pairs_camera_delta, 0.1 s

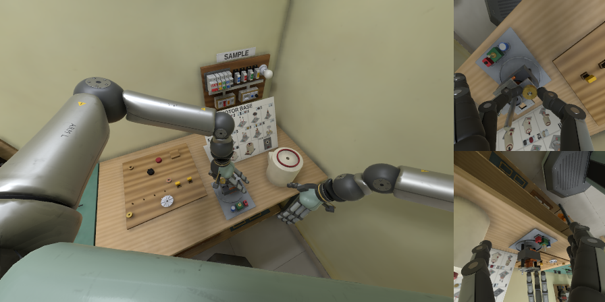R 245 202 637, -44 42 79, -36 72 -59, 126, tips 0 -75 145, 23 74 147, 0 74 147, -23 74 146. L -17 127 684, -1 63 78, -95 -26 20, 22, tips 0 21 145, 23 -100 131, 0 -18 146, -23 -101 131. Base. Head 7 51. Camera 1570, 0 -63 -78

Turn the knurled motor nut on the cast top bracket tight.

R: position x=+0 y=+0 z=+0 rotation rx=+0.0 ry=+0.0 rz=+0.0 thumb thumb_x=+0 thumb_y=+0 thumb_z=+0 index index_x=+0 index_y=+0 index_z=+0 middle middle_x=+0 middle_y=+1 middle_z=+0 ring ring_x=+0 ring_y=-1 ring_z=+0 | L: position x=+0 y=+0 z=+0 rotation rx=+0.0 ry=+5.9 rz=+7.4 grip=-19 thumb thumb_x=+0 thumb_y=-13 thumb_z=-4 index index_x=+0 index_y=+6 index_z=+5 middle middle_x=+0 middle_y=+18 middle_z=-7 ring ring_x=+0 ring_y=+6 ring_z=+5 | base forward=+0 left=+0 turn_left=+0.0
